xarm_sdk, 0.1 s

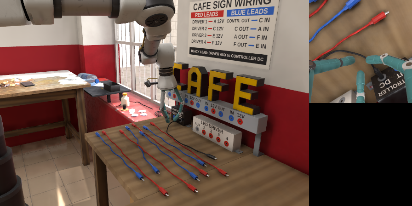R 671 -37 47, 13 0 -99, 92 38 11, 24, tips 0 -18 200, 16 9 200, -16 9 199. Base. Camera 54 -809 433, 54 78 -30, 82 -57 0
arm.set_servo_cartesian([670.5, -36.9, 47.4, 173.5, 3.0, 112.4])
arm.set_gripper_position(115)
arm.move_thumb(0.0, -18.2, 199.6)
arm.move_index(16.0, 8.8, 199.7)
arm.move_middle(-15.7, 9.2, 199.4)
base.move(0.0, 0.0, 0.0)

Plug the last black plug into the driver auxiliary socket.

arm.set_servo_cartesian([648.0, -98.1, 68.9, 174.6, 1.8, 108.7])
arm.set_gripper_position(114)
arm.move_thumb(0.0, -18.0, 199.6)
arm.move_index(15.8, 8.6, 199.7)
arm.move_middle(-15.7, 9.3, 199.4)
base.move(0.1, -0.2, 0.0)
